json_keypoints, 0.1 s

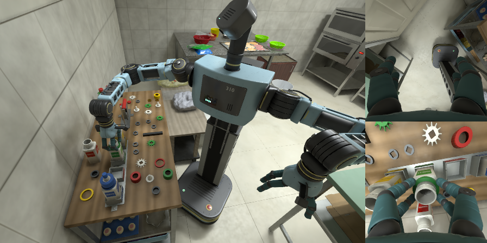R 462 -356 993, 0 1 -100, 81 58 1, 37, tips 19 -27 130, 19 27 131, -19 27 131, -19 -28 131. L 362 341 1140, 0 0 -100, 0 -100 0, 112, tips 19 66 131, 19 -66 131, -19 -66 131, -19 66 131. Base. Camera 733 192 1628, -64 -39 -66, -56 83 5
{"right": {"points": [462.1, -356.8, 1112.7, 439.0, -372.7, 992.5, 485.8, -339.3, 992.9], "thumb": [19.2, -27.1, 130.5], "index": [18.6, 26.6, 130.6], "middle": [-18.6, 27.3, 130.6], "ring": [-18.6, -27.8, 130.6]}, "left": {"points": [361.9, 340.6, 1259.8, 361.7, 274.8, 1139.8, 361.7, 406.5, 1139.9], "thumb": [18.6, 66.1, 131.0], "index": [18.6, -66.1, 131.0], "middle": [-18.6, -66.1, 131.0], "ring": [-18.6, 66.1, 131.0]}, "base": [0.0, 0.0, 0.000]}

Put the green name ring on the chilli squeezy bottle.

{"right": {"points": [462.3, -356.1, 1112.1, 435.5, -374.2, 992.0, 488.9, -336.6, 992.2], "thumb": [18.5, -32.1, 130.5], "index": [18.6, 32.0, 130.6], "middle": [-18.6, 32.2, 130.6], "ring": [-18.6, -32.7, 130.6]}, "left": {"points": [361.8, 340.4, 1259.9, 361.7, 274.5, 1139.9, 361.7, 406.2, 1139.9]}, "base": [0.1, 0.0, 0.000]}
